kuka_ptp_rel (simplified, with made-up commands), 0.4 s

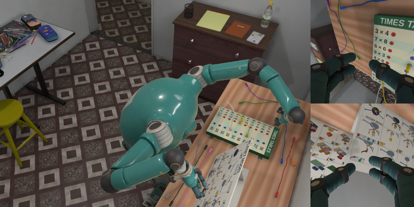R joints 150 131 -79 123 117 -94 -90, 368 -398 1080, 46 21 -86, -49 87 -5, 22, tips 0 -20 145, 12 19 147, -12 19 147. L joints 150 41 -133 69 -60 105 -56, 552 261 970, -28 61 -74, -11 -79 -61, 22, tips 0 20 145, 12 -18 146, -12 -19 147. Torso joints 358. Base. Camera 491 -1016 2193, -33 61 -72, 88 48 0

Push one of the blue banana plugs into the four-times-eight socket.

R: PTP_REL {A1 0.08, A2 -0.05, A3 0.17, A4 -0.15, A5 0.07, A6 -0.17, A7 -0.01}
L: PTP_REL {A1 -4.25, A2 7.20, A3 -1.69, A4 -2.28, A5 -14.25, A6 -1.97, A7 21.47}
L: GRIP(21.6)
SET_torso({t1 -1.0})
